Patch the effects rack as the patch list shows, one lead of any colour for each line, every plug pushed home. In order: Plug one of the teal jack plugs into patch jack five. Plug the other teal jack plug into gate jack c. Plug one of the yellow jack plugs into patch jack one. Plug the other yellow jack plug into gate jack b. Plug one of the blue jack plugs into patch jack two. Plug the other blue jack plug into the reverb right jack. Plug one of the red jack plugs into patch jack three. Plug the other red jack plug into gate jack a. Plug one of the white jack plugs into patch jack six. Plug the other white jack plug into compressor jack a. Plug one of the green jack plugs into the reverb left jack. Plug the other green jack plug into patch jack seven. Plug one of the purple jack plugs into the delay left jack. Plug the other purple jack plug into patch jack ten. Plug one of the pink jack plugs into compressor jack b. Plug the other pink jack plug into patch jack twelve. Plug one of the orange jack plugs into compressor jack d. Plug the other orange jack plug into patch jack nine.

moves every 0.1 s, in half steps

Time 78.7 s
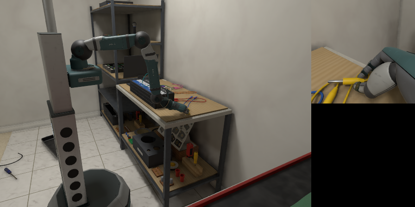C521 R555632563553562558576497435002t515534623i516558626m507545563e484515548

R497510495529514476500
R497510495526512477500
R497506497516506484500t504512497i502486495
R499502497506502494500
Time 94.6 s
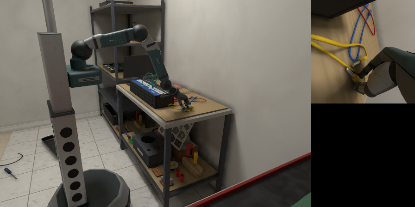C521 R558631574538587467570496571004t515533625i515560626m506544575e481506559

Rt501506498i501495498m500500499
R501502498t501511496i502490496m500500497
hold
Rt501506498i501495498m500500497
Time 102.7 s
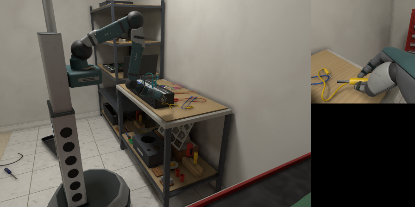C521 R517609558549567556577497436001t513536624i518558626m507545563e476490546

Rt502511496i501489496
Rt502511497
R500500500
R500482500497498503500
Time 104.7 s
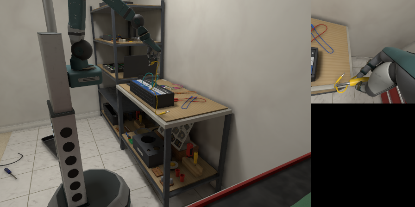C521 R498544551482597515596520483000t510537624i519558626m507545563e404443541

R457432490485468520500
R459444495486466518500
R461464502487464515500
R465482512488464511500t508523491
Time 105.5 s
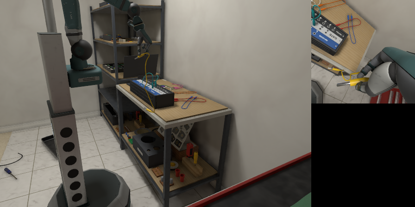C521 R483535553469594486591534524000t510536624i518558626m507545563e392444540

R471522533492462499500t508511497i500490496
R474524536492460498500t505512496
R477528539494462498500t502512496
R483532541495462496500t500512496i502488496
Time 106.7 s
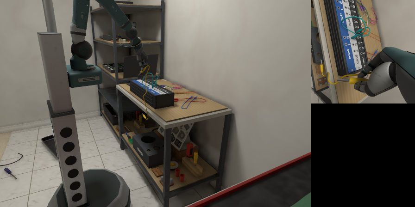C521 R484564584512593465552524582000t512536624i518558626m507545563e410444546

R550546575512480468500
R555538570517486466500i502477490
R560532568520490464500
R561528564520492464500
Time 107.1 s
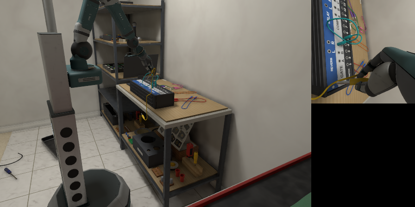C521 R497572598536590477546504589000t511536624i518557626m507545563e424448555

R562528562522494465500
R565528561522496465500
R565530561522496463500t508523491
R559536557521496467500
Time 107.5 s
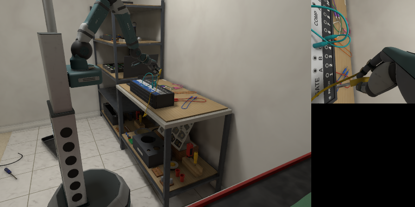C521 R510577611558581491541480589000t509537624i519557626m507545563e438456566

R549550545517498474500
R538560531512498483500
R524566518
R512556508t507519494i500482493
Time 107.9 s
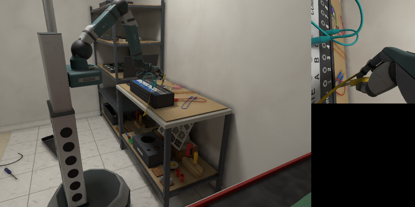C521 R517590617565576497538471588000t509537624i519557626m507545563e452470576

R503532503t507512497i499489496
Rt507511497
Rt506512497
hold
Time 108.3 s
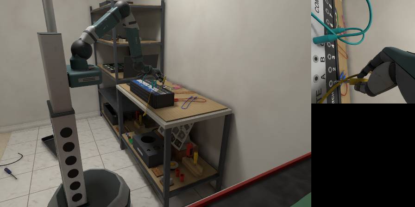C521 R518592617565576497538471588002t512535625i517558626m507545563e455474577

R502500501500500500500
hold
hold
hold
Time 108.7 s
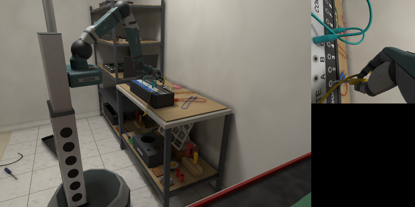C521 R518592617565576497538471588002t512535625i517558626m507545563e455474577

hold
hold
hold
R498504499497496491500
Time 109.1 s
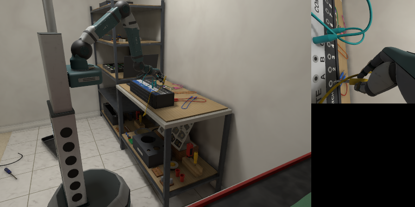C521 R518592617566575497537471588002t512535625i517558626m507545563e455474577

R496510501493492481500
R494514500493490477500
R496512501494492479500
R496506501496494486500
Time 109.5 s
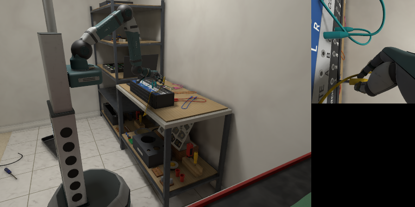C521 R517594617576565498528470591002t512535625i517558626m507545563e457478580

hold
R500500500
hold
hold
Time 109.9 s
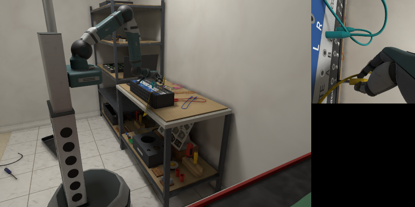C521 R517594617577564498527470592002t512535625i517558626m507545563e458479581

hold
R500506500
R500512500503500499500
R500516500
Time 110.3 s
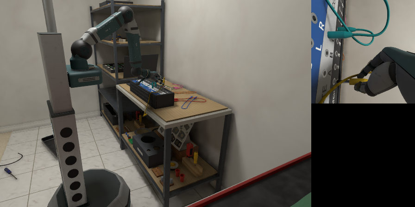C521 R517595617577563499527469591002t512535625i517558626m507545563e458481581

R500516500501500498500
R502514501
R500514500
hold
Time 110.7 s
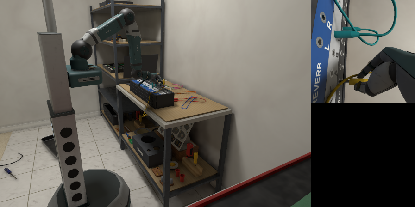C521 R517598617578563499526469591002t512535625i517558626m507545563e460484582

hold
R500500500
hold
hold
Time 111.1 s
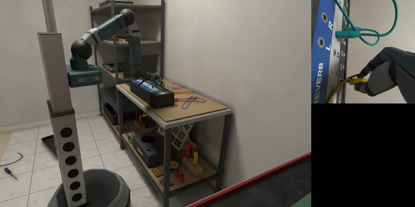C521 R517599617578563499526469591002t512535625i517558626m507545563e460484582

hold
R500502500t504516495i501486495
R500504500t505523492i503479491
R500506500t506524491i504478490
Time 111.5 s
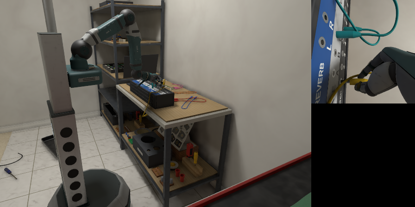C521 R517599617578563499526469591001t511535625i516557626m507545563e461485583

R502510501t506524491
R502514501t507526490i505475489
R503516499t508530487i506472486
R503520499t509534484i507468483
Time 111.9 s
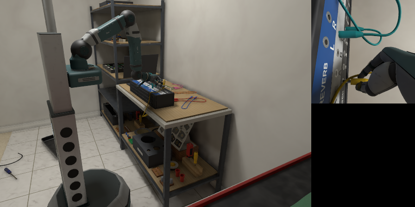C521 R517600617578562499526469591000t510537624i516558626m507545563e461486583

R503524499t510537481i508464479
R504524499t511541477i509460475
R504522499t512544474i510457471
hold
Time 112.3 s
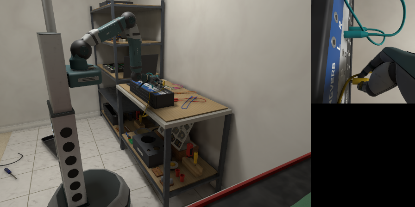C521 R517603617578562499526468591000t506539623i516558626m507545563e462488584

Rt514542475
hold
hold
hold
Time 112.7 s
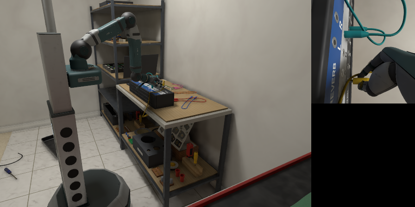C521 R517603617578562499526468591000t506540622i516559626m507545563e463489584

hold
hold
R506506500
R504498499t514540477
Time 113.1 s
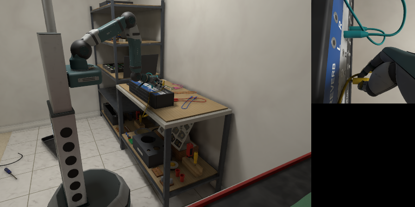C521 R516602617578562499526468591000t507540623i516558626m507545563e462488584

R504498499t512530485i507465481m500500502
Rt509510497i502486494m500499504
Rt508494501i499502499m499499509
Rt508492501i499505499m499499506
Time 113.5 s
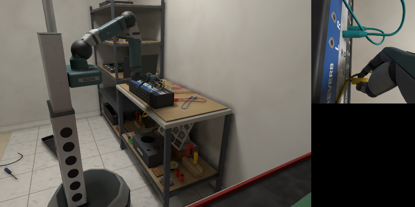C521 R517602617578563499526469591002t511535624i516560625m506544569e462487583

Rt508492501
Rt505495501i499504500m500500502
R500500500t501499501m500500502
R500498500t499501500i499502501m500500502
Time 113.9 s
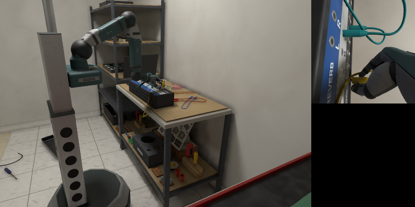C521 R517602617578563499527469591009t517529625i515563625m506544572e462487583

R500482500m500500502
R500466500497500501500m500500502
R502462501494500506500
R504468501488498511500i500499500
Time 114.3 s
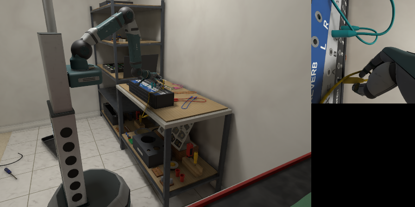C521 R517596617576565497527473592008t516531624i515565626m506543574e459482581

R504478501486498512500i500498500
R502484501485498514500
R504488501487498515500
R504488501485498514500
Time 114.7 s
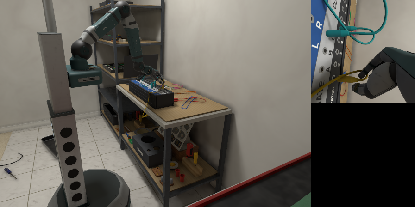C521 R517593617570571491528485595007t516531624i515562626m506544574e454474578

R504488501485498514500
R504488501487498515500
R502492501
R502494501497500503500
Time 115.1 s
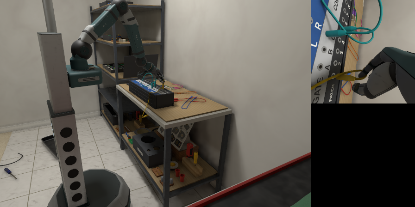C521 R518592617564575486527494596007t516531624i515561626m506544574e451470576

Ri500502499
Rt500504500i501495500
Ri500496500
Rt499504500
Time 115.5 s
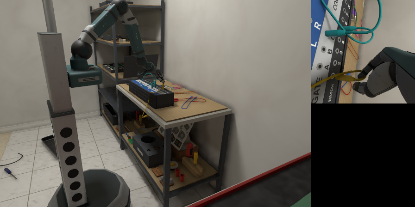C521 R518592617564575486527495596003t516533624i516558626m506544574e451469576

Rt499504500i500495500
Rt500504500
R498500499t500504500i501495500
Rt500505500i501493499
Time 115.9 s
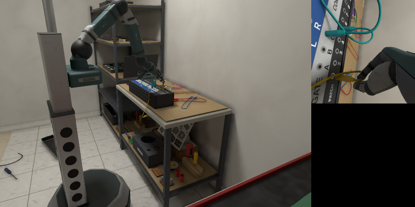C521 R518591617564575486527495596000t515536625i516556626m506544574e451469576

Rt500506500i501492499
Rt500507499i500496499
Rt501512496i502487496
Rt503528487i506469486m500500497
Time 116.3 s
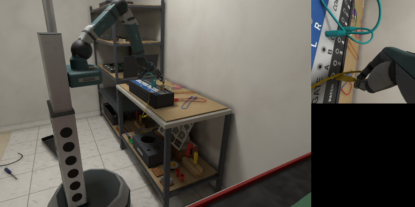C521 R518591617564575486527495596000t515539625i516554626m506544574e451469576

Rt506542475i510455472
R500502500t506545472i510455468m500500497
R501508498m500500497
R501514498m500500497
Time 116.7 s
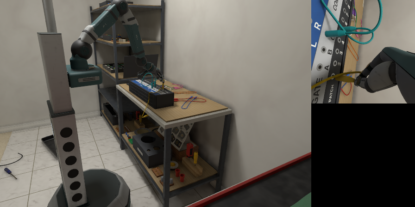C521 R518592617564575486527494596000t517542624i517550625m506544570e451470576

R501520496i510457468m500500497
R503524497m500500497
R504528495m500500497
R502532494m500500497
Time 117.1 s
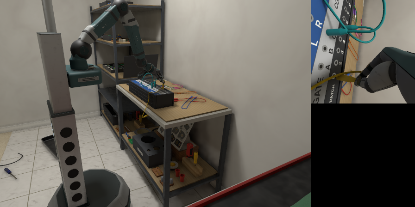C521 R518594616565575486527494596000t515543624i517551625m506544566e453471577

R502536494m500500497
R501534498
R499526497m500501498
Rt512536476
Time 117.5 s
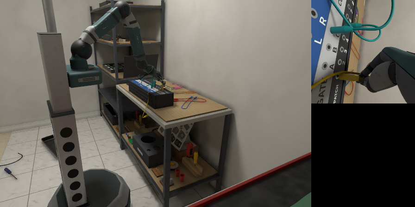C521 R519596617565575486528494596000t508551620i517547624m506545564e454474578

Rt513532478i510460470
hold
Ri509461471
R497514495
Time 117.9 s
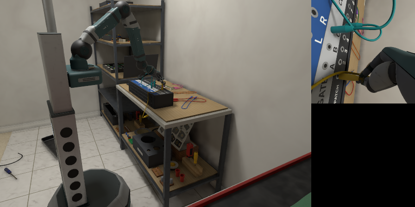C521 R519597617565575486528494596000t508552619i518546624m506545563e455474578

hold
Rt512530480
hold
R501504498
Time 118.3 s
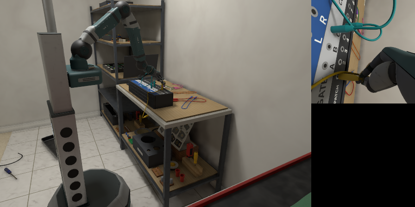C521 R519597617565575486528494596000t508552619i518545623m506545563e455474578

R503496499i509463472
R503496499t510519489i506474483m500500502
Rt508497501i501498497m500498507
Rt506480505i498516502m500499507
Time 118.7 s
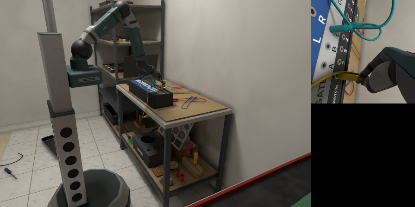C521 R519596617564575486528494596000t509550619i518546623m506544567e454474578

Rt506477506i497519502m500499504
Rt508476505i496521503m500500506
R500500500500500500500t506486503i498511502m500499504
Rt502497501i499505501
